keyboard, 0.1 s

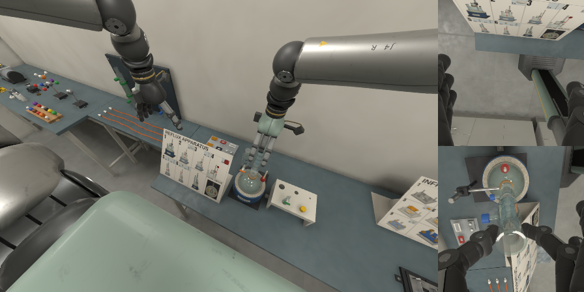R 167 426 353, -2 100 -5, -44 -6 -90, 20, tips 0 -21 144, 23 78 145, 0 17 146, -23 77 145. L -205 342 402, 0 100 0, 90 0 -43, 126, tips 0 76 145, 23 -74 147, 0 -74 147, -23 -74 147. Base. Camera 830, 0 77 64, 100 0 0

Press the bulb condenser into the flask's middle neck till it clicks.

R> f2 x14
